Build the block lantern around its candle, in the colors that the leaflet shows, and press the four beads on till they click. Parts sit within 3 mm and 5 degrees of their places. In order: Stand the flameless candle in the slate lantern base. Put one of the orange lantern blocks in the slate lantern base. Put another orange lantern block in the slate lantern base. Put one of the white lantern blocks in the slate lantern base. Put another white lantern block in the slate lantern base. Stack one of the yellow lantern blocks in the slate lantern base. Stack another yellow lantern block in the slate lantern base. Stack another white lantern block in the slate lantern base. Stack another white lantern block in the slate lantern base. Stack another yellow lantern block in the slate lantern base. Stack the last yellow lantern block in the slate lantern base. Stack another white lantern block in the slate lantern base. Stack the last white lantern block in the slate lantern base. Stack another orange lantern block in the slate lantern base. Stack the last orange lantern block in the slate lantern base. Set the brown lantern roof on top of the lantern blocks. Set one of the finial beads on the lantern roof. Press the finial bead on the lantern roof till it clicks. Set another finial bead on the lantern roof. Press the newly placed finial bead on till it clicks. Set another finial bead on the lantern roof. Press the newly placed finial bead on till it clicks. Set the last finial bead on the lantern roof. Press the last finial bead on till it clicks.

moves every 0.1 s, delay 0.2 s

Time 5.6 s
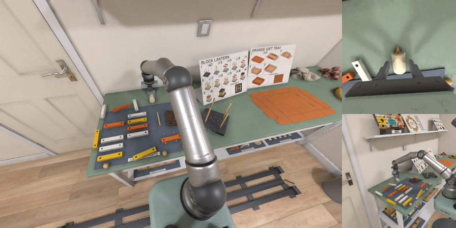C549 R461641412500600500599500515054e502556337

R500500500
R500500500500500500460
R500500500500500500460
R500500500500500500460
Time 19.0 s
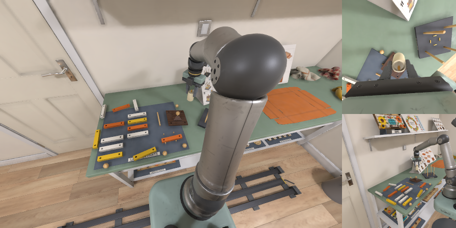C549 R531604378500600500580500440036e528521290

R549482475499494500500
R548484475499494499500
R544486477500495499500
R530497485500496500500
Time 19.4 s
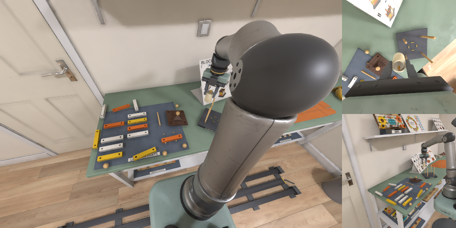C549 R554596367499600500585501448036e531519280

R515508493
R505508498
hold
R500500500
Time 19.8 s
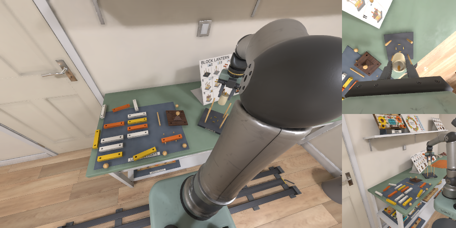C549 R565596361499600500588501452036e532519279

hold
hold
hold
R499511500
R499523500
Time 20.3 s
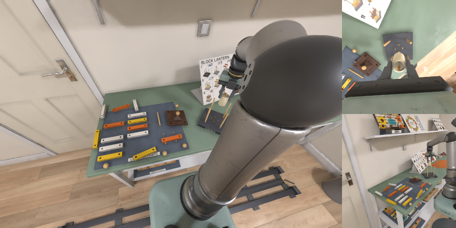C549 R565596361499600500588500452036e532519279

R500535500
R500545500
R500549500
R500546500
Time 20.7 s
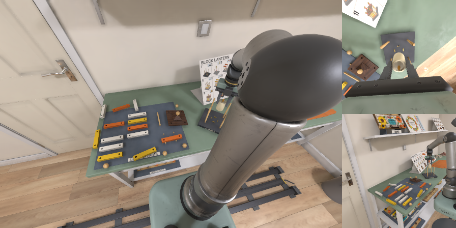C549 R565611361499600500588500452036e533520284

R500536500
R500526500
R500517500
R500511500
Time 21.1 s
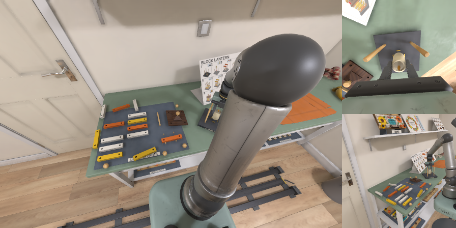C549 R565628361499600500588500452036e534521291

R500505500
hold
hold
R500500500500499500512
hold
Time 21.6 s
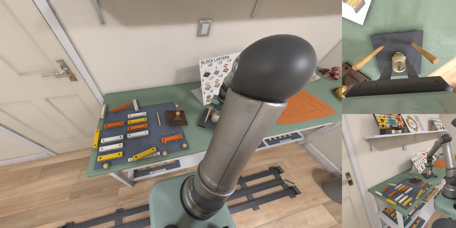C549 R565631361500600500588500452036e535522292

hold
hold
R500496500
R500488500
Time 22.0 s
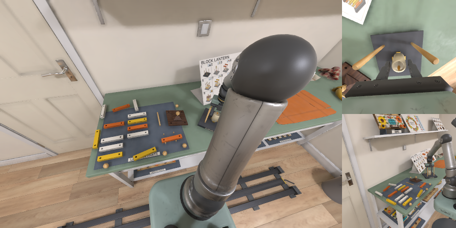C549 R565631361500600500588500453048e535522292

R500474500
R500458500
R495450500500501500500
R487448499499502500500
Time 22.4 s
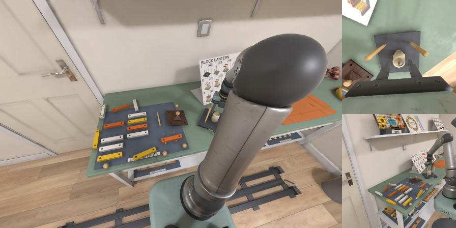C549 R565619361500600500588500453048e533520286

R472461498499504501489
R452486497499507502500
R439504497499509502500
R436508497499510502500
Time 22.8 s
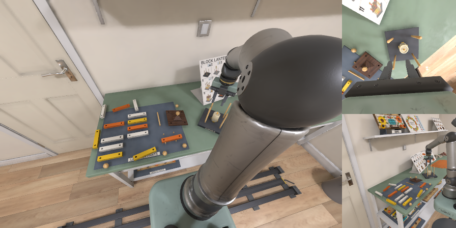C549 R552604360498600499585501447037e530518277

R436507496499510502500
R435507496499510502500
R436507496500510502500
R436508496500510503500
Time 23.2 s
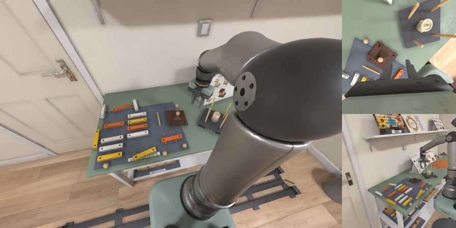C549 R523607359496600499576502435037e527518274

R436507496499509503500
R436507496499509502500
R436507496499510502500
R436507496499510503500
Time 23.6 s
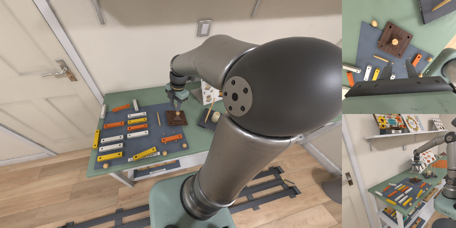C549 R494610357493600498565503424037e524519277

R437508497499509503500
R437508496498509502500
R436507497498510502500
R436507497499510503500
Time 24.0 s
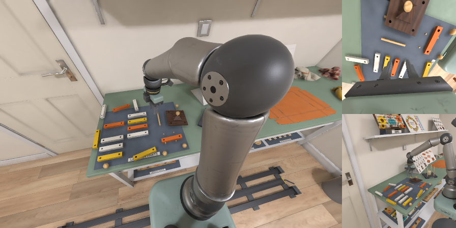C549 R466614355490599497553503415037e517521286

R436507496499509503500
R436507496499509502500e474514525
R436507497499510502500
R436507497498510502500
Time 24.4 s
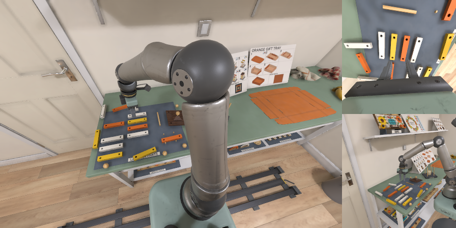C549 R437617353487599497540502408037e506526297

R437509497498509502500
R440512497498510503500
R453515498499508502500
R475519500
